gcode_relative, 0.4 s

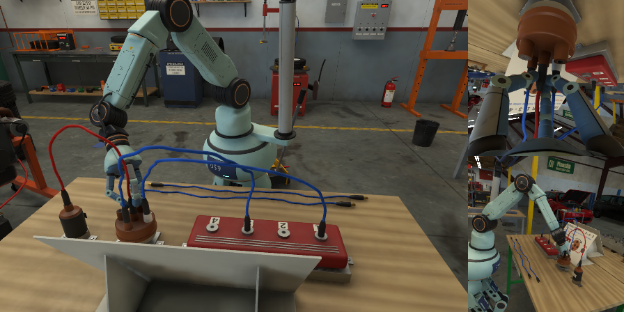R 535 65 138, 33 65 -69, -72 64 25, 6, tips 0 -21 145, 3 3 148, -6 3 149. Base. Camera 900 594 555, -76 -48 -44, -53 85 -1

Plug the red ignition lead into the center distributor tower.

G91 G1 X0.0 Y-1.2 Z5.8 A0.0 B0.0 C0.0 S42.3
